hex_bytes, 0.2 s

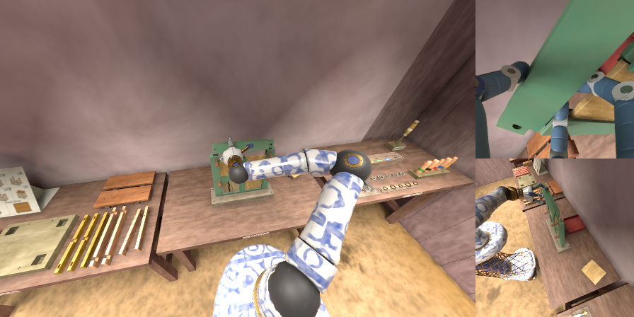R -38 499 602, -17 34 93, 8 94 -33, 41, tips 0 -37 146, 16 19 144, -16 18 143. Base. Head -10 43. Camera 942, 0 68 73, 100 0 0

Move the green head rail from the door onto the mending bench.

88B8DF6B177583E843D0A8008008008037F0801800800800800800800800800
